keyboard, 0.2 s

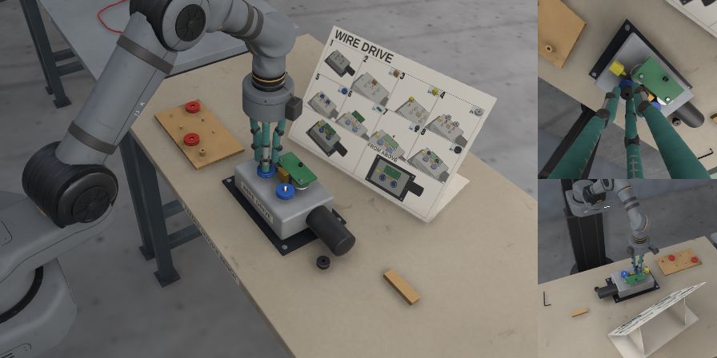R 8 763 839, -1 100 0, 90 1 43, 26. Base. Camera 877, 1 70 71, 100 -2 0

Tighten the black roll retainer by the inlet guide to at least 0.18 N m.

> a1 e23 x9
